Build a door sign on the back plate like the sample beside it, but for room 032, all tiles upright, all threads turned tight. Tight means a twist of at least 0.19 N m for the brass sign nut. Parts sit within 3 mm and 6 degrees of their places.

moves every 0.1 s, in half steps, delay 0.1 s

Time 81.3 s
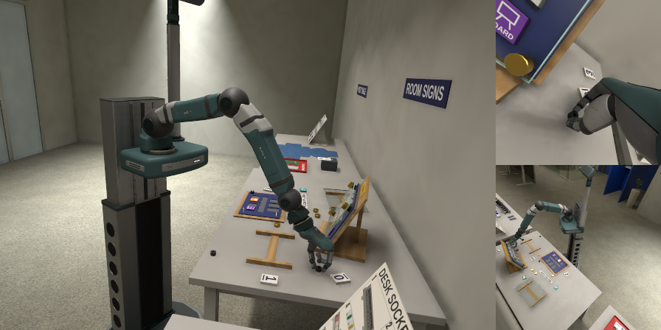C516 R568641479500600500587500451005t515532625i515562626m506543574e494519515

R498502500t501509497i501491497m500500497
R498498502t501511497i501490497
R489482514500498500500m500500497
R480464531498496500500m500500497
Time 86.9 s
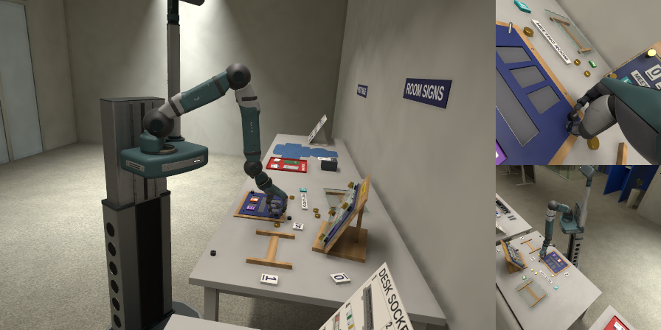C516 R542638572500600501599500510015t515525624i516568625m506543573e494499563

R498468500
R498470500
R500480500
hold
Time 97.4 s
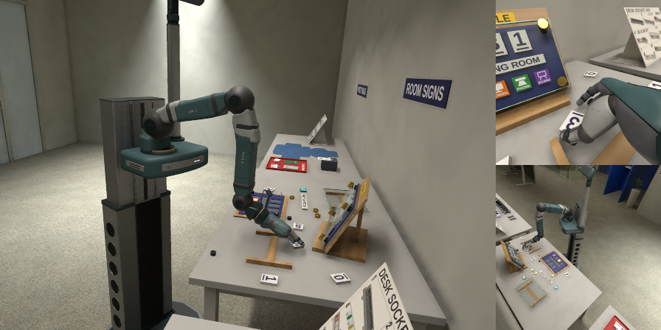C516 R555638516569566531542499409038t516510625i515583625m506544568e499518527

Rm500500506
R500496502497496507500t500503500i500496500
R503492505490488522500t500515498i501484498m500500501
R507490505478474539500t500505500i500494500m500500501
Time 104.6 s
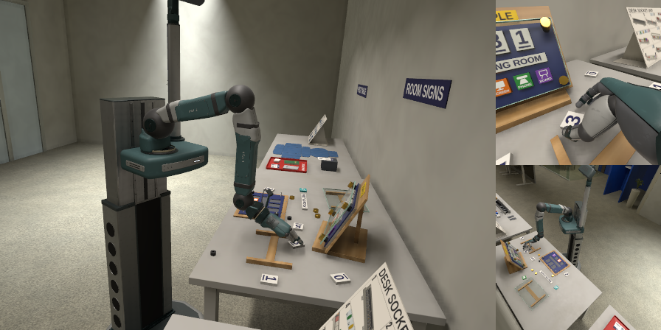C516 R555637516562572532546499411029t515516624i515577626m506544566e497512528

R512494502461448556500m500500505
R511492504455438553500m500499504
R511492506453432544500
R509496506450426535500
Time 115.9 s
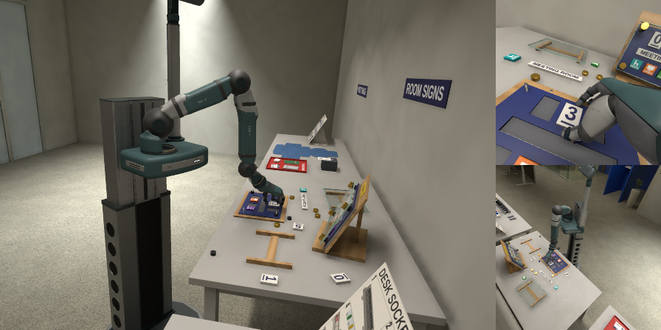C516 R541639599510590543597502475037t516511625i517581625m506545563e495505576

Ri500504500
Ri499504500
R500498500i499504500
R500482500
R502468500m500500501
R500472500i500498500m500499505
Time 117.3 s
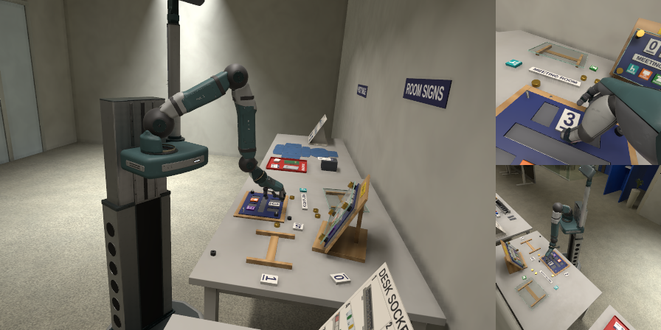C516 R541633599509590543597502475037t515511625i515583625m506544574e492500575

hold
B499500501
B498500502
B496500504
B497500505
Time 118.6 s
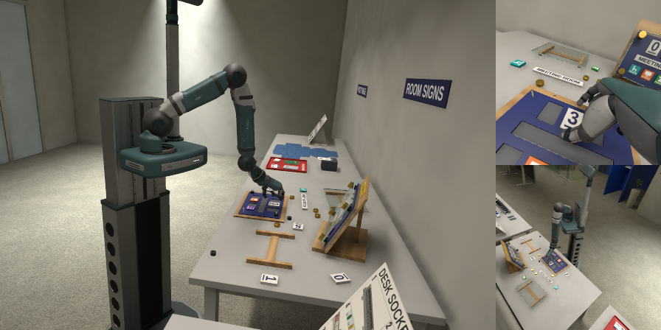C516 R540633601509590543597502476037t515511625i515583625m506543574e491499576

R523478413508530502500t500497500
R522478394510534500500
R518480383510538500500
R517484381509536498500
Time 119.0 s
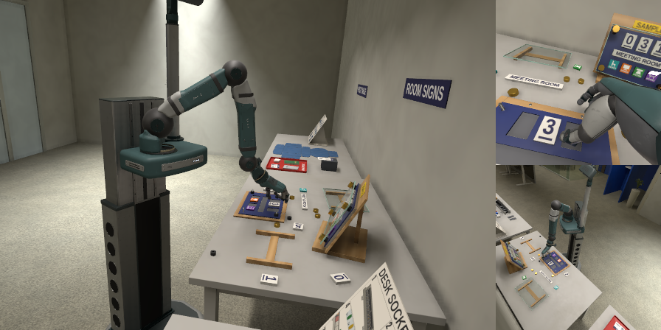C516 R545628583518587546589505456041t515508625i515585625m506543574e491496564

R519488381505532495500
R523490382503530493500
R528486383502528492500
R530482384502528492500
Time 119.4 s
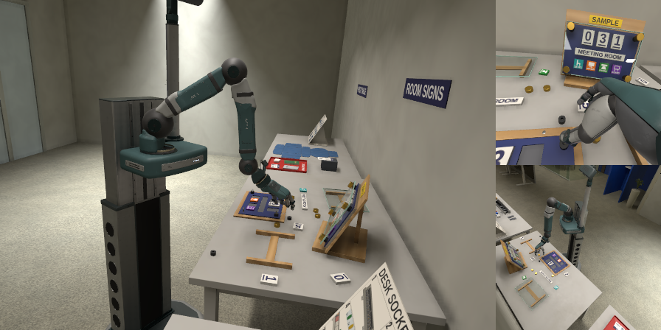C516 R550626560532584544577504437042t515508625i515585625m506543574e491496551

R530478384504528491500
R526476385504530491500
R523476382504528491500
R521476382504528491500
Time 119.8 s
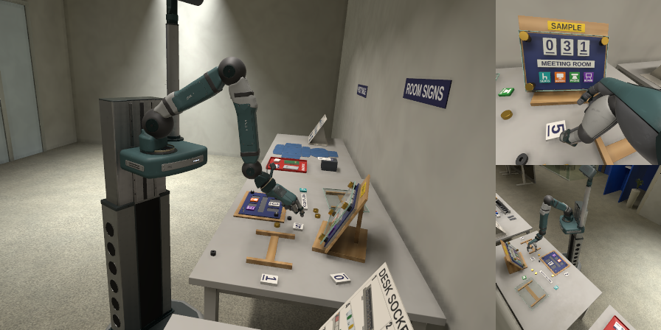C516 R556621537545580539563502423042t515508625i515585625m506543574e489495540

R519480381504528491500
R521486382504526491500
R523498382502526490500
R525506383502524490500
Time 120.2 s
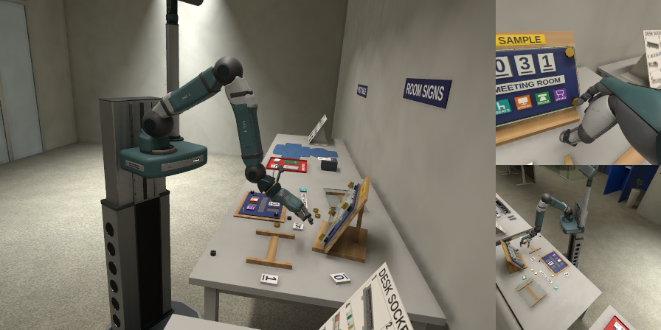C516 R561617513557576531548501412042t515508625i515585625m506543574e487497530

R527516383502522490500
R532526386502522490500
R537538393502520490500
R540548398502516490500
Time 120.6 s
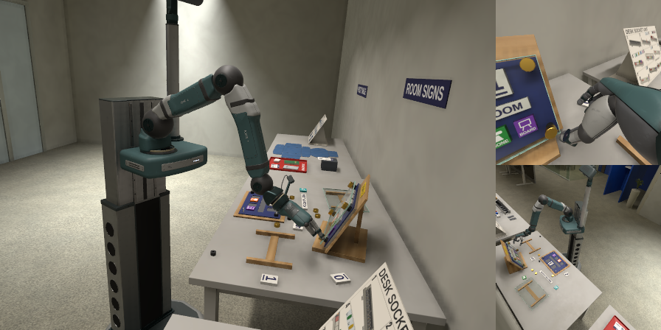C516 R568621490566571524534500406042t515508625i515585625m506543574e490508520

R545556405502514492500
R547562413502512492500
R542556429501510494500
R534546448501506494500
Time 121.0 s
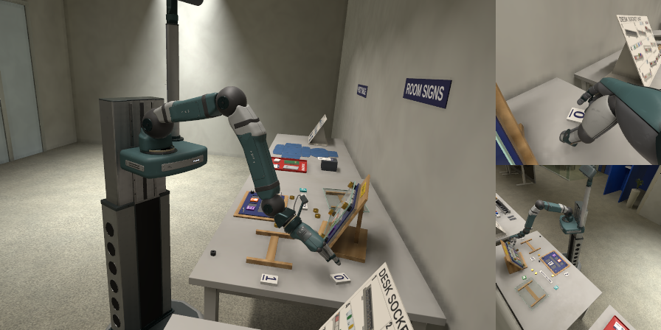C516 R578632472572567518525500403042t515508625i515585625m506543574e493526512

R520526471501504496500
hold
hold
hold
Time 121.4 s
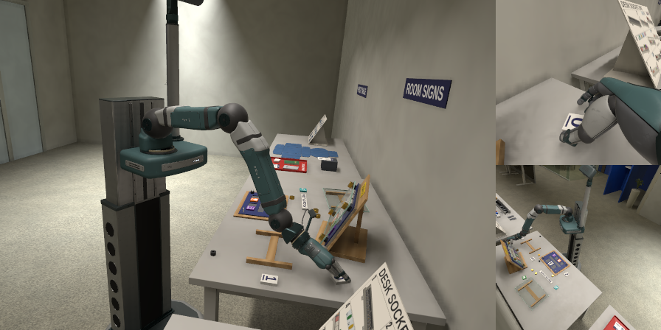C516 R582637467574566517522500403042t515508625i515585625m506543574e493531511

hold
hold
R500500500
R500500498
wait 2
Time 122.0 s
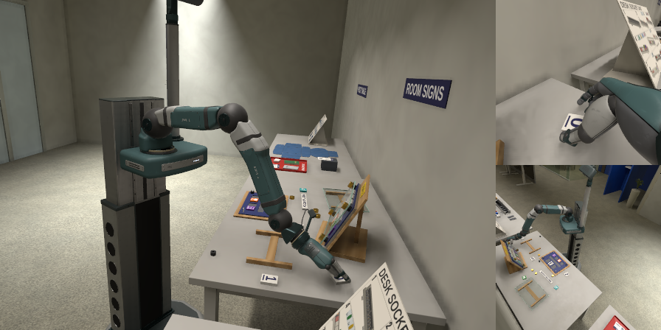C516 R582637466574566517522500403042t515508625i515585625m506543574e493531511

hold
R498520502t500504500i500495500
R496538501500500502500
R496534501i500495500
Rt500503500
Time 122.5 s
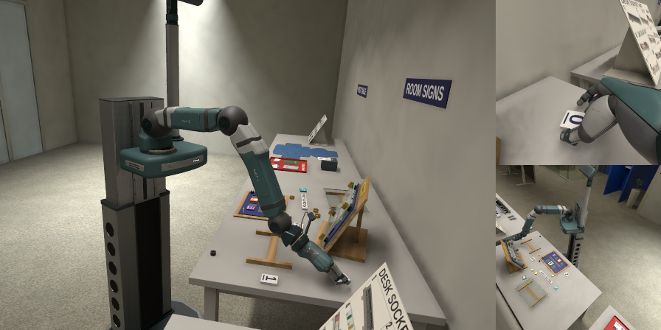C516 R581642467573566517523500403036t515511625i515581625m506543574e494535511

R498502500t499499500i500499500
Rt500512499i501486499m500500499
Rt501524496i503474495m500500497
Rt501525495i503475494
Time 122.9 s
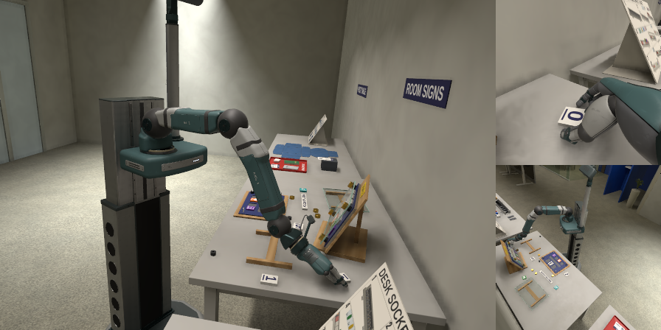C516 R581642467573566517523500403026t516517625i516573625m506543573e494536510

R500500500500498502500t500518496i502484496m500500497
R502498500495492513500t499509499i500492499m500500497
R504496499490484529500t499507499i500494499m500500497
R507494497486476540500t498503500i499496500m500500497
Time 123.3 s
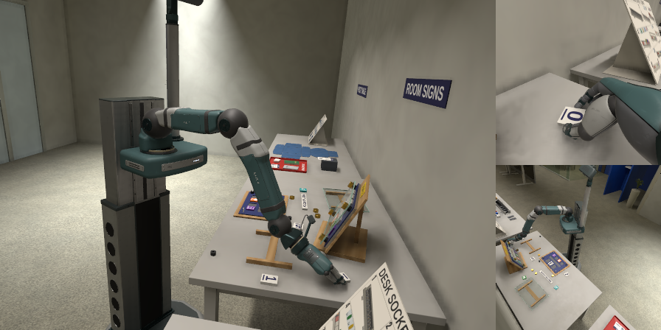C516 R581642467568571518526499403022t517520624i516570625m506544569e494534511

R509494498485468546500t498502500i500497500m500500497
R510496500481462545500
R508498502480458543500
R508498502476456538500t499506499i501494499
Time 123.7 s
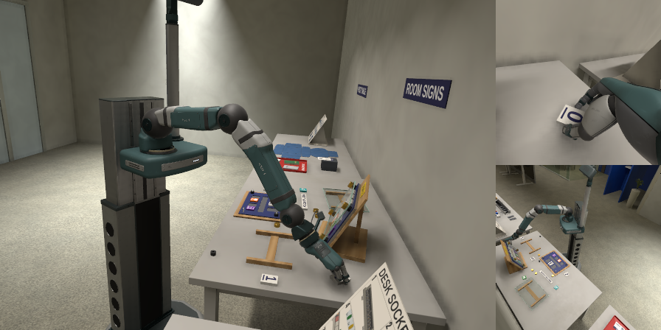C516 R582642467539590520548500412023t517519625i515571625m506544566e494532511

R508498502475454534500t498507499i500493499
R507500503474452530500t498506499i500494499
R507500503472450527500t499505499m500500501
R505500505471448523500t500506499
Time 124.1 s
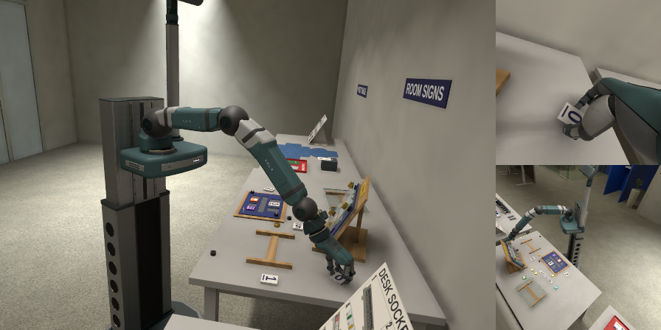C516 R582642467511599512574500432022t516519624i515570625m506544566e495534512

R505500507470448521500t500505499
R503500507468450516500
R503502507467450514500
R500502508465450512500
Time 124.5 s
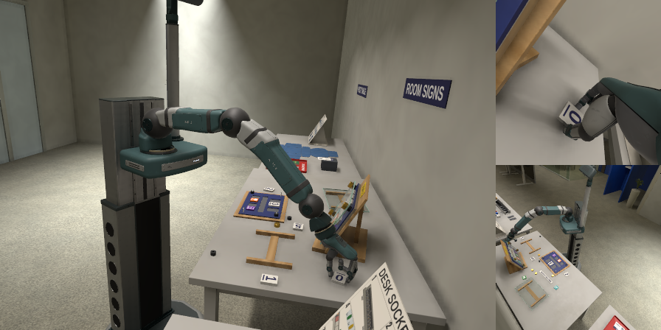C516 R583641467496599490593500463023t516519624i515570625m506544567e496535514

R500502508462450509500
R498504510460452507500t500507500i501493499
R498504508459456502500t500505500i501495499m500501499
R497504506463464501500t500506500i501493499
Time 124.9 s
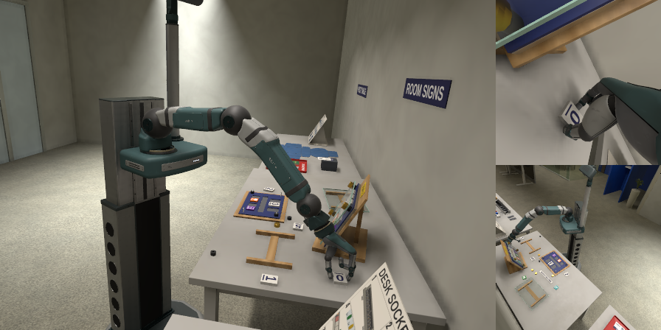C516 R583642468499593463600500497022t516519624i515570625m506544567e496532516

R497504504472472499500t500508499
R497504504484486499500t500509498i501491498m500500499
R500502502494494499500t500510498i501490498m500500498
Rt501511498i502489497
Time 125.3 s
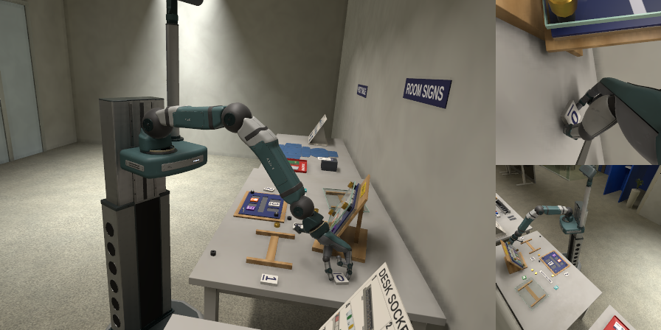C516 R582642468506585448599500513022t515520624i515570625m506544565e497531517

R500500500500500500500t501509499i502490498m500501498
Rt501506499i501494499m500500499
Rt500502500i500498500m500500501
Rt500499500i500501500
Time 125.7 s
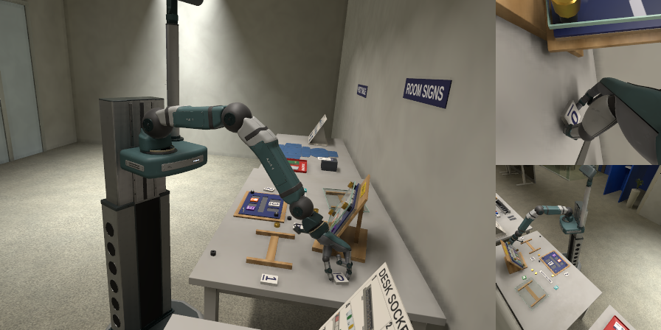C516 R582642468507585448599500513023t515519624i515570625m506545564e497531517

R500502498t500497500i500503500
Rt500496500i500505500
hold
hold
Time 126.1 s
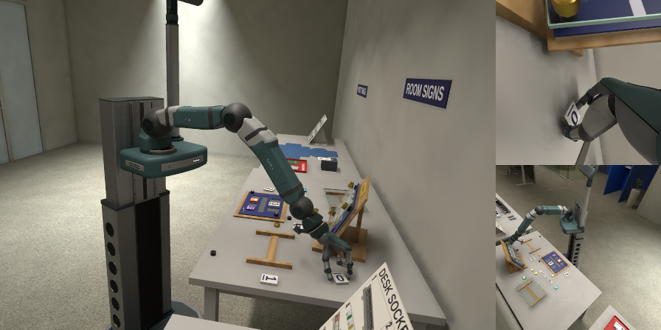C516 R582642468507585448599500513029t515515624i515574625m506545565e497531517

Rt500498500i500502500
Ri500502500
R500500500
R500496500
R500478500502502500500
R500462498506506499500t500502500i500502500m500499502
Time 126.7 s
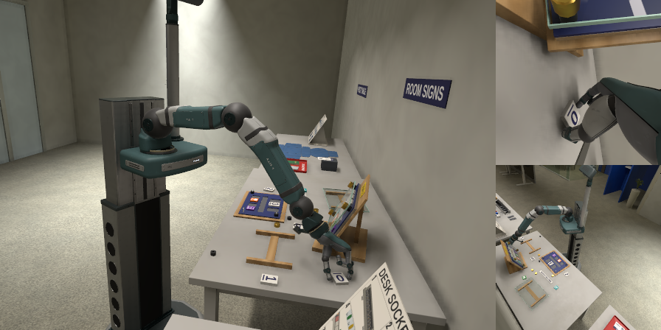C516 R582640468506585448599501513031t515514624i515576625m506545565e496530517

R503466494522522500500t500503500i500501500m500499505
R504486491541540500500m500500506
R504498489553556498500m500500506
R502500488556566492500m500500505
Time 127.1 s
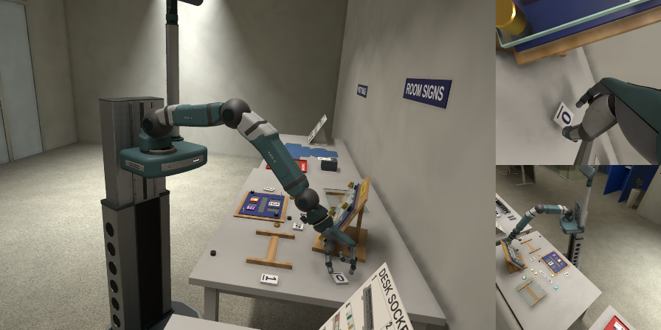C516 R583637467497595470599500488029t515516625i515577625m506544571e496529515

R500496490554572484500
R496498491551576477500
R494500491546576470500
R491502492543574466500
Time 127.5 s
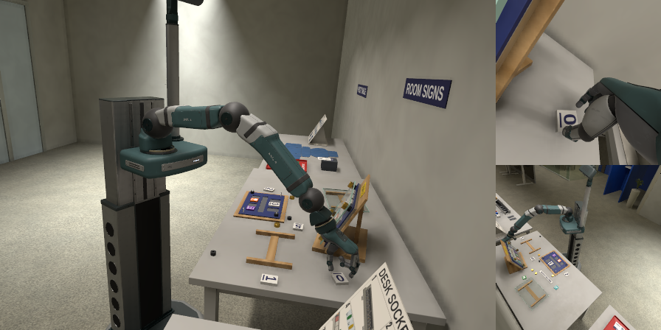C516 R582637467505600507580500440029t515516625i515577625m506544574e494530513

R489502494541572457500
R489504496536568450500
R486506497534562441500
R486508499528554438500
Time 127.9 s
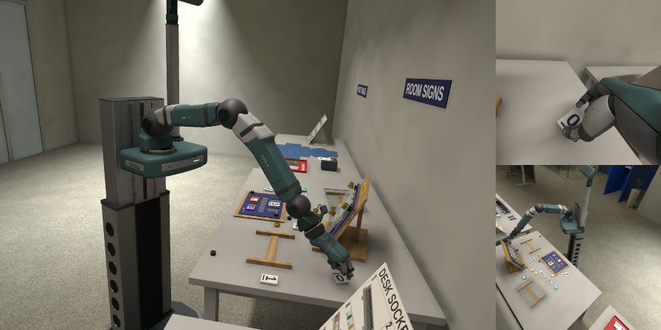C516 R582637467545587520542499409029t515516625i515577625m506544574e493528512

R487508502521540445500
R492506500514526458500
R498502502506512477500
R500502500502504490500
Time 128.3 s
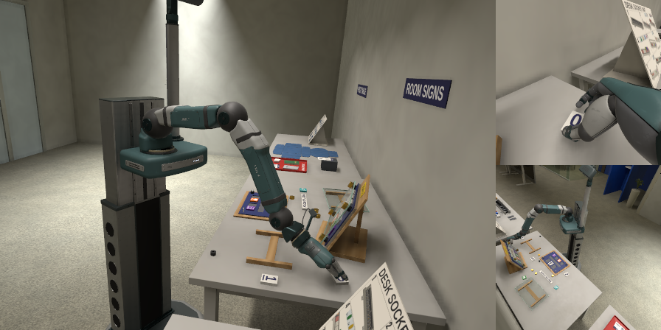C516 R581637467573567517523500403029t515516625i515577625m506544574e493531511

hold
R500500500
Rt500494500i500506500
Rt500492500i500508500
